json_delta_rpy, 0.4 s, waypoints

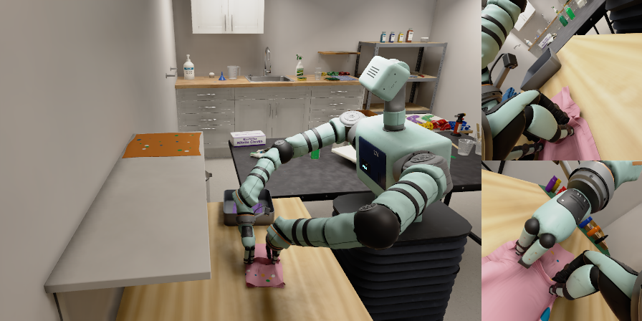R 545 113 798, 0 2 -100, 10 99 2, 0, tips 14 30 106, 19 42 106, 2 40 106. L 468 116 799, 0 -3 -100, -14 99 -3, 0, tips 12 -28 105, 18 -40 105, 4 -41 105. Base. Camera 673 964 1504, -11 -92 -38, -99 11 0

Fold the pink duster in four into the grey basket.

{"right": {"position": {"x": 0.4, "y": -1.0, "z": 44.2}, "rotation": {"roll": 0.4, "pitch": -0.1, "yaw": -0.5}, "thumb": {"thumb_x": 1.2, "thumb_y": 26.1, "thumb_z": -10.8}, "index": {"index_x": -3.2, "index_y": -14.2, "index_z": -6.5}, "middle": {"middle_x": 1.7, "middle_y": -7.7, "middle_z": -4.6}}, "left": {"position": {"x": -1.5, "y": -0.3, "z": 43.4}, "rotation": {"roll": -0.6, "pitch": -0.2, "yaw": 0.7}, "thumb": {"thumb_x": 3.0, "thumb_y": -24.0, "thumb_z": -9.6}, "index": {"index_x": -1.9, "index_y": 13.5, "index_z": -7.0}, "middle": {"middle_x": -0.2, "middle_y": 5.0, "middle_z": -2.8}}}
